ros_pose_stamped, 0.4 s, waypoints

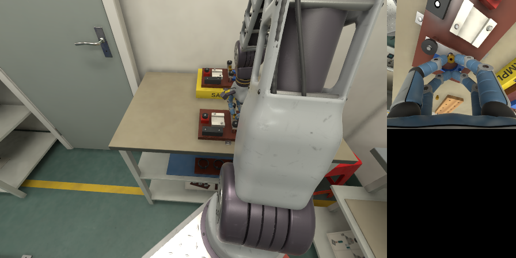R 570 -326 80, -1 -10 -99, 97 -22 1, 11, tips 18 -14 147, 18 13 146, -18 7 144, -18 -6 144. Base. Camera 287 140 543, 52 -42 -74, -63 -78 0
pose: {position: {x: 0.5696, y: -0.3262, z: 0.0798}, orientation: {x: 0.781, y: 0.622, z: -0.038, w: 0.036}}
gripper: {position: 0.0111}
thumb: {thumb_x: 0.0180, thumb_y: -0.0139, thumb_z: 0.1466}
index: {index_x: 0.0184, index_y: 0.0132, index_z: 0.1464}
middle: {middle_x: -0.0184, middle_y: 0.0065, middle_z: 0.1443}
ring: {ring_x: -0.0184, ring_y: -0.0063, ring_z: 0.1445}
base: {forward: 0.0000, left: 0.0000, turn_left: 0.000}

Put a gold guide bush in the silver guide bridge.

pose: {position: {x: 0.5689, y: -0.3256, z: 0.0737}, orientation: {x: 0.782, y: 0.623, z: -0.023, w: 0.023}}
gripper: {position: 0.0000}
thumb: {thumb_x: 0.0181, thumb_y: -0.0062, thumb_z: 0.1436}
index: {index_x: 0.0184, index_y: 0.0036, index_z: 0.1426}
middle: {middle_x: -0.0184, middle_y: 0.0027, middle_z: 0.1429}
ring: {ring_x: -0.0184, ring_y: -0.0033, ring_z: 0.1425}
